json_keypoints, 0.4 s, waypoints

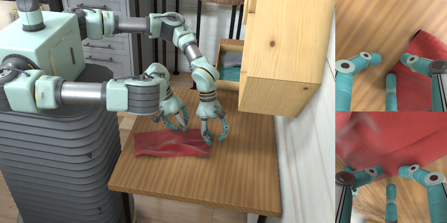R 476 107 22, 40 4 -92, -53 82 -20, 29, tips 0 -23 147, 19 11 146, -19 11 146. L 599 61 23, 21 -31 -93, -44 -88 19, 36, tips 0 26 147, 23 -13 147, -22 -13 146. Base. Camera 621 -846 846, -16 77 -62, 98 21 0
{"right": {"points": [427.6, 102.3, 131.8, 488.9, 86.6, 26.9, 462.7, 127.0, 17.0], "thumb": [0.0, -23.4, 146.7], "index": [18.8, 11.1, 146.1], "middle": [-19.4, 11.4, 146.3]}, "left": {"points": [573.6, 98.0, 133.9, 586.9, 36.7, 27.8, 611.5, 85.8, 17.2], "thumb": [0.0, 26.1, 146.9], "index": [22.9, -13.4, 146.6], "middle": [-21.8, -12.5, 145.9]}, "base": [0.0, 0.0, 0.000]}

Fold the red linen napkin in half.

{"right": {"points": [427.8, 102.4, 131.1, 489.7, 85.8, 26.5, 462.4, 127.9, 16.1], "thumb": [0.0, -23.5, 146.9], "index": [22.9, 12.2, 148.2], "middle": [-19.7, 11.7, 146.4]}, "left": {"points": [565.4, 122.7, 132.7, 578.3, 60.6, 26.8, 603.7, 111.3, 15.9], "thumb": [0.0, 26.1, 147.0], "index": [23.6, -13.2, 146.6], "middle": [-25.7, -15.2, 148.0]}, "base": [0.0, -0.1, 0.000]}
